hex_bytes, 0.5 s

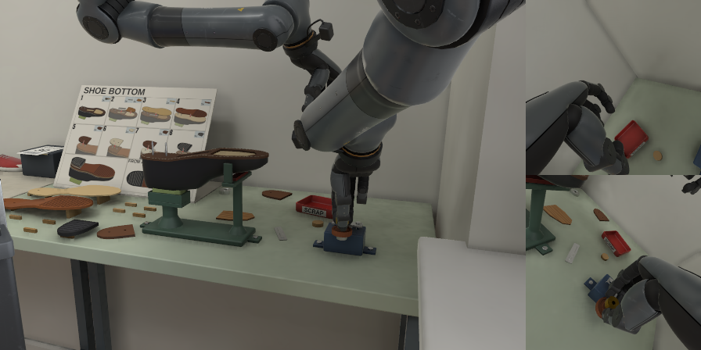R 137 262 721, 0 100 -1, 14 1 99, 14, tips 17 32 123, 25 63 124, 6 61 124, -13 41 64. L 125 107 888, 0 100 0, -70 0 -71, 28, tips 17 -16 108, 27 -77 109, 6 -43 75, -13 -40 67. Camera 338, 0 25 97, 100 -1 0

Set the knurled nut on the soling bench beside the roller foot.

7F080974A7FF7F9661FFF7FA8217EF7FF7E57F38007E87F17FE8017BF800800800800800800B67800800800800800800800800800800800800
